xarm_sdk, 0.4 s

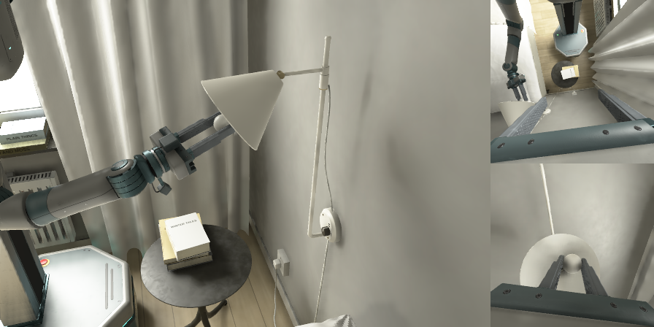R 627 -412 1152, 93 28 25, -33 92 20, 43. L 521 -53 1505, 0 0 -100, 0 100 0, 128. Camera 448 -1287 1621, 21 81 -55, 96 -27 -1
right.set_servo_cartesian([627.3, -411.7, 1152.4, 38.8, 71.2, 57.1])
right.set_gripper_position(283)
left.set_servo_cartesian([521.1, -52.7, 1504.9, 179.9, -0.1, -179.9])
left.set_gripper_position(850)

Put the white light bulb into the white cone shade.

right.set_servo_cartesian([653.0, -426.0, 1188.4, 11.4, 59.9, 18.9])
right.set_gripper_position(266)
left.set_servo_cartesian([520.8, -52.4, 1505.0, 180.0, -0.1, -179.9])
